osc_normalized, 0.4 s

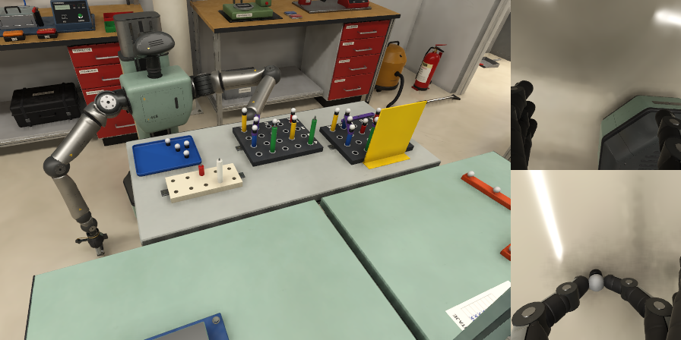R 230 -489 28, -4 0 -100, -98 19 4, 14, tips 0 -16 145, 23 91 139, 0 16 146, -23 90 139. L 413 318 453, 0 0 -100, 0 -100 0, 126, tips 0 76 145, 23 -74 147, 0 -74 147, -23 -74 147. Base. Camera 1519 -323 1540, -64 40 -65, 50 87 4

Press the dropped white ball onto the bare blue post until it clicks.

[0.001, -0.001, 0.014, 0.000, 0.000, 0.000, 0.99, 0.000, 0.000, 0.000, 0.000, -0.014, 0.007, 0.000, 0.000, 0.000, 0.000, -0.018, 0.011, 0.000, 0.000, 0.000, 0.000, 0.000, 0.000, -1.00, 0.000, 0.000, 0.000, 0.000, 0.000, 0.000, 0.000, 0.000, 0.000, 0.000, 0.000, 0.000, 0.000, 0.000, 0.000]
